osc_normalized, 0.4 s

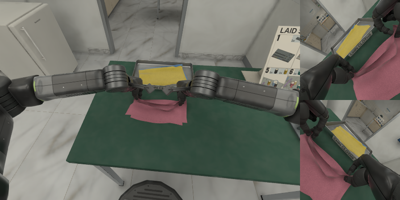R 482 -85 35, -1 -2 -100, 98 21 -2, 9, tips 18 32 126, 19 44 116, 3 67 123, -10 40 66, -22 39 59. L 484 108 35, -1 2 -100, -98 21 1, 0, tips 16 -44 124, 26 -54 127, 4 -55 123, -10 -43 56, -22 -42 51. Base. Head 6 49. Camera 94 8 515, 62 6 -78, 10 -100 0

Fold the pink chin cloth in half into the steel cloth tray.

[-0.014, 0.001, 0.064, 0.000, 0.000, 0.000, 1.00, 0.000, 0.000, 0.000, 0.000, 0.000, 0.000, 0.000, 0.000, 0.000, 0.000, 0.000, 0.000, 0.000, 0.000, 0.000, -0.005, -0.002, 0.064, 0.000, 0.000, 0.000, 1.00, 0.000, 0.000, 0.000, 0.000, 0.000, 0.000, 0.000, 0.000, 0.000, 0.000, 0.000, 0.000, 0.000, 0.000, 0.000, 0.000, 0.000, 0.000, 0.000, 0.000]
